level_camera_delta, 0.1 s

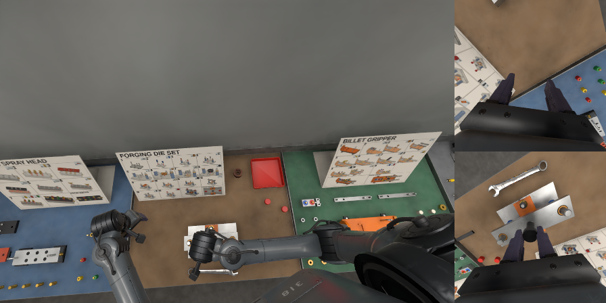R -64 814 -44, 0 100 0, -98 0 20, 29. L -360 849 17, 0 100 0, -65 0 -76, 63. Base. Head -29 69. Camera 996, 0 93 36, 100 0 0

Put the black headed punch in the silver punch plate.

R500521501500500500471 L500500500500500500499 B500500500
